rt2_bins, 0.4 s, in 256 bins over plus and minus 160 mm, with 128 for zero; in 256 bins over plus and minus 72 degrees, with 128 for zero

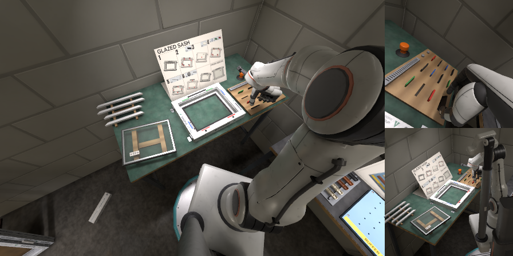R 617 -5 77, 3 -2 -100, 74 -67 4, 23, tips 21 35 176, 22 97 178, 8 62 106, -14 57 94, -30 56 85. Base. Camera 3 178 698, 46 15 -87, 32 -95 0

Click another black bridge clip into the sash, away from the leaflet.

0 131 123 118 128 128 128 183 128 120 128 129 135 128 128 128 128 128 128 128 128 128 128 128 128 128
